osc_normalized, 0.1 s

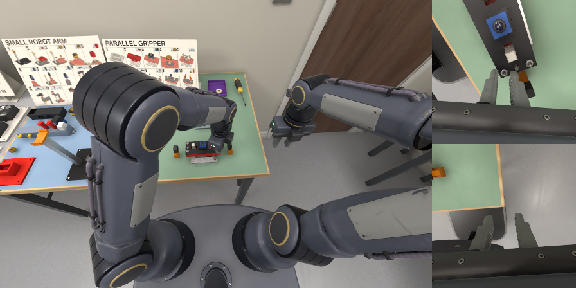R 337 -249 172, 0 0 -100, 0 -100 0, 32. L 384 -45 79, 0 0 -100, 89 -46 0, 16. Base. Head -4 58. Camera 41 -6 670, 53 -4 -85, -7 -100 0

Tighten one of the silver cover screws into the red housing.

[0.000, 0.000, 0.000, 0.000, 0.000, 0.000, 0.42, 0.000, 0.003, 0.001, 0.000, 0.000, 0.000, 0.89, 0.000, 0.000, 0.000, 0.000, 0.000]
